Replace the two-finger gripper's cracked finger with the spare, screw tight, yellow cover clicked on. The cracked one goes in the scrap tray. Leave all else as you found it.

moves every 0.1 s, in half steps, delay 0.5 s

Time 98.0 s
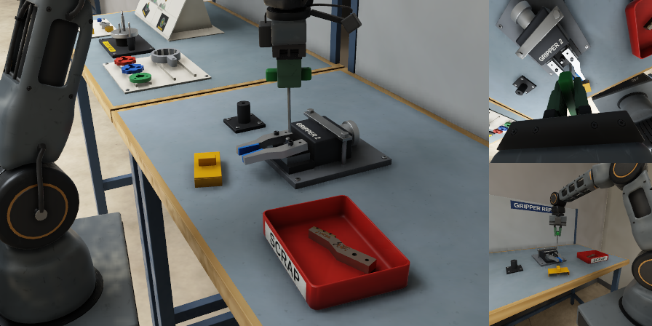C528 R514586479500600500495500400015e446522429

hold
R500506500500522500500
R500514500500540500500
R500518500500530500500
R500518500500512500500
R498516499500512500500
R500512500500518500500
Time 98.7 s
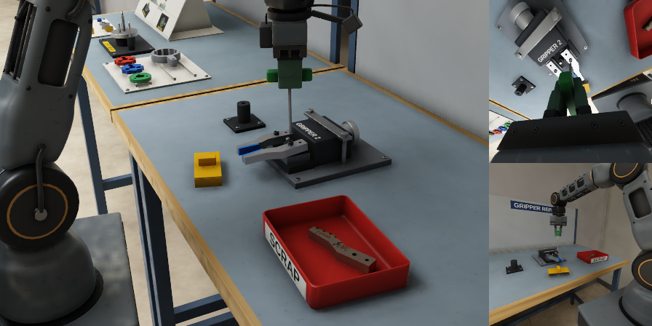C528 R513587479500600500489500401015e446523429

R500508500500514500500
hold
hold
R500504500502548501500
R502504501502596501500
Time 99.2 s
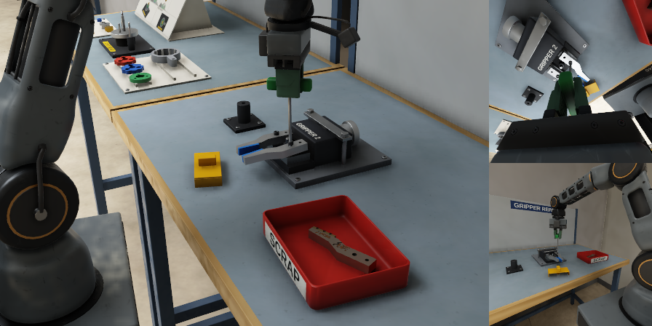C528 R513591479501600500468500405015e447523430

R502504501502616501500
R502504501500618500500
R502504501500618500500
R503504499500618500500
R503504499502618501500
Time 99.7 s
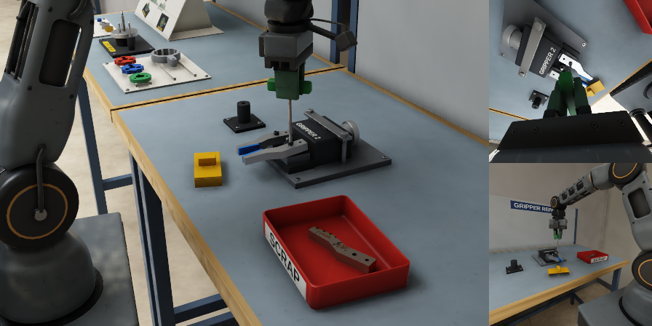C528 R513591479501600500445500417015e447523430

R503504499502616501500
R503504499500616500500
R503504499500618500500
R501504498500618500500
R501504498500618500500
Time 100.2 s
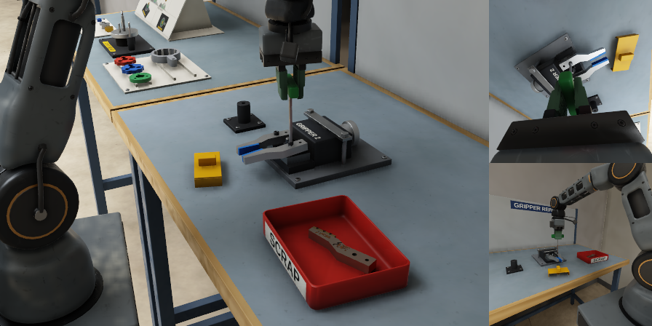C528 R514591479500600499401500511015e447523430

R501504498500618500500
R501504498500618500500
R501504498502618501500
R501504498502618501500
R501504498500618500500
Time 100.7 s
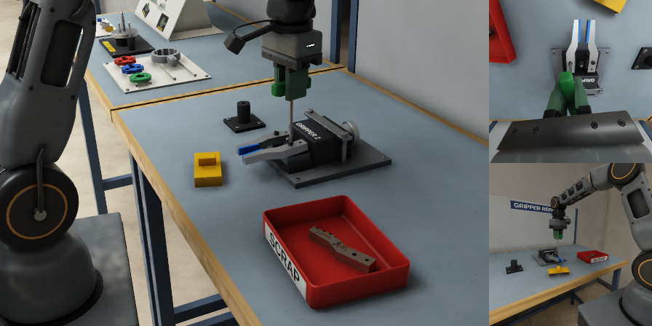C528 R514591479499600500463500593015e447523430

R500504500500618500500
R500504500500618500500
R500504500502618501500
R500504500502618501500
R500504500500616500500
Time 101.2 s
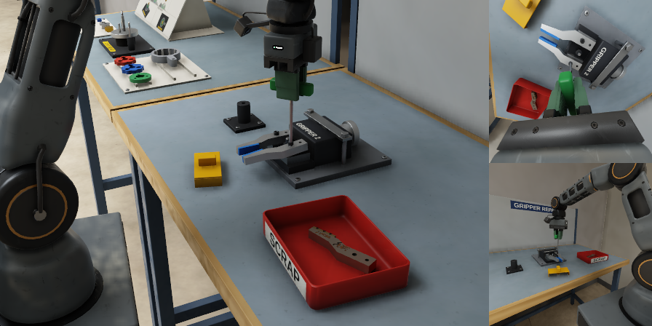C528 R514591479499600501574500568015e447523429

R500504500500604500500
R500502500500584500500
R500496500502550501500
R500490500500512500500
R501486498500454500500
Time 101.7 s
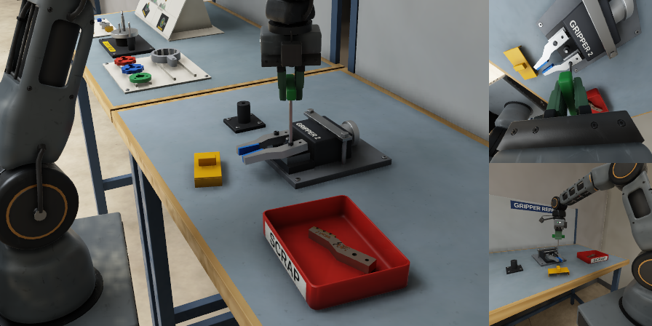C528 R514591479500600501594500466015e447523429

R501490498500406500500
R503496499500384500500
R500498500500382500500
R500500500500382500500
R500500500498382499500
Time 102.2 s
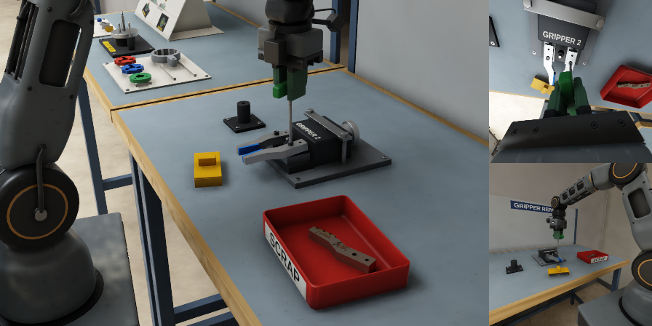C528 R513590479500600501582500443015e446523429

R503500499498380499500
R502500501500380500500
R500500500500382500500
R500500500500380500500
R500500500500380500500
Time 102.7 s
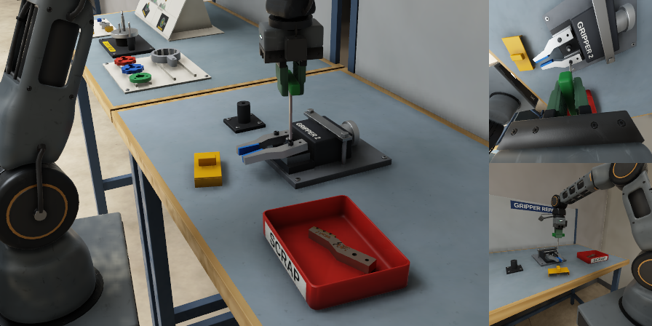C528 R514589478499600500588500547015e447523429

R502500501498382499500
R500500500498380499500
R499500502500380500500
R499498502500380500500
R499498502498380499500
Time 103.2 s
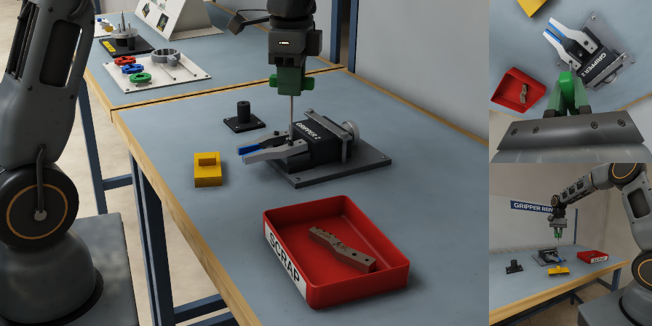C528 R514589479499600500497500600015e447523429

R500500500498382499500
R500500500500380500500
R498500499500380500500
R498500499500380500500
R498500499500382500500
